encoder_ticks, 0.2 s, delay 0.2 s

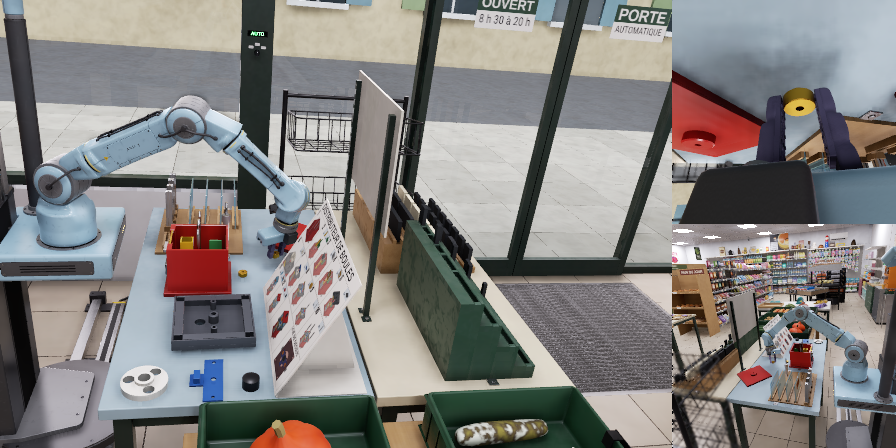R joints 20 55 11 79 -16 66 30, 637 -105 843, -11 21 -97, -88 -47 0, 24. Torso joints 502. Base. Camera 433 -1578 1625, 22 88 -42, 98 -20 9
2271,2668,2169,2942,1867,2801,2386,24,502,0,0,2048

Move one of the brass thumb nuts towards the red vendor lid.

2270,2688,2166,2944,1876,2773,2392,0,502,0,0,2048
